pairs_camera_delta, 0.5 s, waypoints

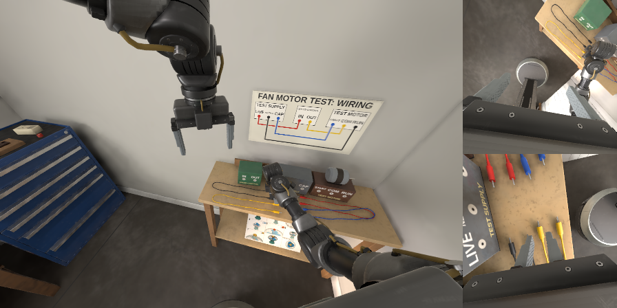R 239 241 821, 26 77 58, -20 63 -75, 24. L -64 -20 401, 0 76 65, 98 -14 17, 110. Camera 770, 0 -76 -65

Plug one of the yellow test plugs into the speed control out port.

R: position x=+1 y=+32 z=+24 rotation rx=+0.7 ry=-0.5 rz=+0.1 | L: position x=+1 y=+0 z=-1
